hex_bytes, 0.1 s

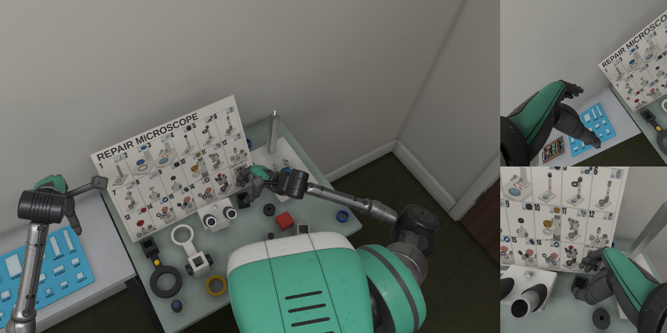R 3 1157 657, -48 87 -14, -27 0 96, 42, tips 15 19 124, 24 75 126, 7 75 125, -9 41 65, -22 39 59. L -380 888 458, 0 100 0, 48 0 -88, 96, tips 15 12 123, 21 -106 124, 4 -106 125, -13 -107 122, -28 -104 102. Base. Camera 1229, 2 84 54, 100 -2 0

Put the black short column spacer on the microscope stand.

7FE7FD80680281D807903800800800800800800800800800800800800800800800800800800800800800000800800800800800800800800800800800800800800800800800800
